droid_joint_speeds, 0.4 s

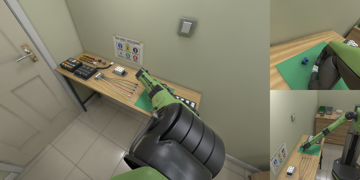R joints 24 45 38 -86 126, 327 -687 799, 4 -22 -98, -86 -50 8, 12, tips 17 28 106, 17 66 108, 6 44 74, -10 40 67. Torso joints 736. Head -55 48. Camera 95 -63 1490, 38 -55 -74, -82 -57 0

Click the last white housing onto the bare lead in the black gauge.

[-0.01, 0.00, 0.01, -0.01, 0.00, 0.94, 0.002, 0.012, 0.000, 0.004, -0.013, 0.000, 0.000, 0.000, 0.000, 0.000, 0.000, 0.000, 0.000, 0.00, 0.00]
